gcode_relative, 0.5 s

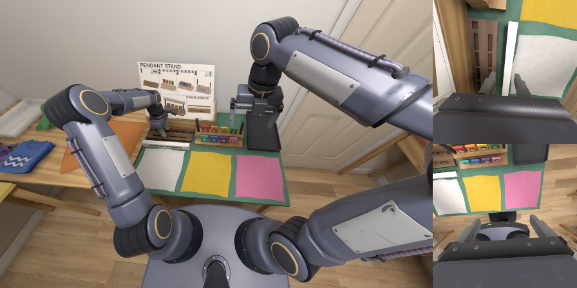R 370 -74 421, 0 0 -100, 0 -100 0, 110. L 539 338 137, 0 0 -100, -100 0 0, 42. Base. Head 5 55. Camera 45 8 759, 57 5 -82, 9 -100 0

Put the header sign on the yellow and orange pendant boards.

T2 G91 G1 X-10.8 Y22.3 Z-56.9
